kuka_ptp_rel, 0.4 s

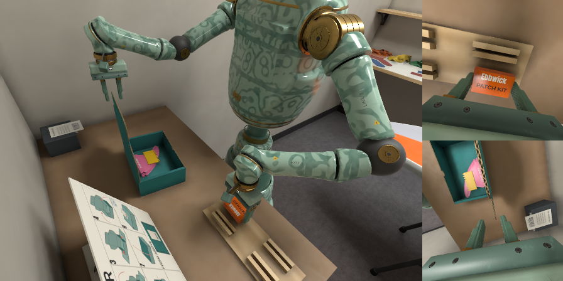R joints 60 -6 -14 55 67 -142 -23, 588 -120 1025, 1 4 -100, 100 10 1, 34. L joints 1 56 -33 112 70 -90 75, 295 340 819, 2 0 -100, 18 -98 1, 78. Torso joints 423. Base. Camera 585 665 1422, -36 -69 -62, -91 40 8

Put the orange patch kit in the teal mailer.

R: PTP_REL {A1 0.11, A2 -0.01, A3 0.02, A4 -0.12, A5 0.01, A6 0.00, A7 -0.02}
L: PTP_REL {A1 7.76, A2 0.17, A3 -3.13, A4 4.99, A5 6.94, A6 -9.72, A7 -11.99}
L: GRIP(74.2)
